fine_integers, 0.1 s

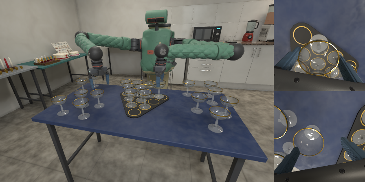R 827 -255 873, -1 0 -100, -84 55 1, 102. L 712 134 877, 0 0 -100, 99 -12 0, 90. Base. Camera 1589 241 1220, -87 -27 -42, -28 96 -3
82657,-25538,87315,14885,-27625,-92,10232,71191,13351,87694,23468,20858,22,8993,0,0,0

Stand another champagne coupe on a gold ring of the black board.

84982,-26923,86900,14434,-27944,-53,10232,71826,10565,87733,22453,21972,21,8597,8,-1,3
